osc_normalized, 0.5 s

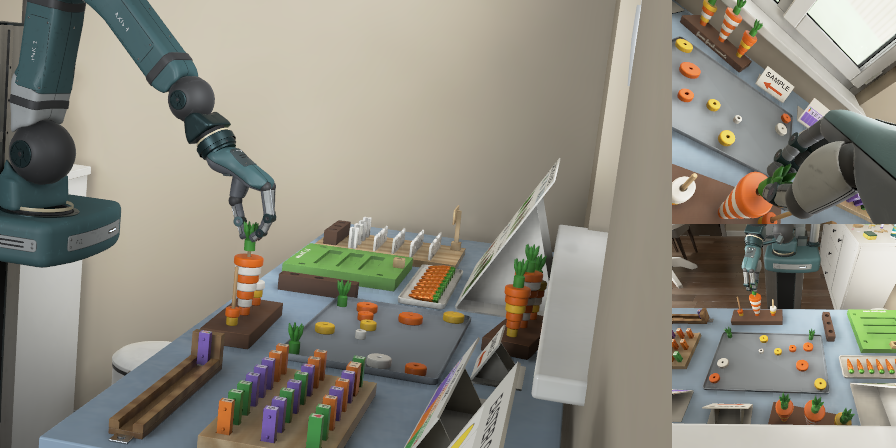R 489 -101 162, 6 -2 -100, 96 -26 6, 7, tips 15 36 124, 23 57 125, 6 59 125. Base. Camera 1016 -1806 515, -22 96 -18, 97 24 10

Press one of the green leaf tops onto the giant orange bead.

[0.000, 0.002, -0.022, 0.000, 0.000, 0.000, 1.00, 0.000, 0.009, -0.007, 0.000, 0.000, 0.000, 0.000, 0.000, 0.000, 0.000, 0.000, 0.000]
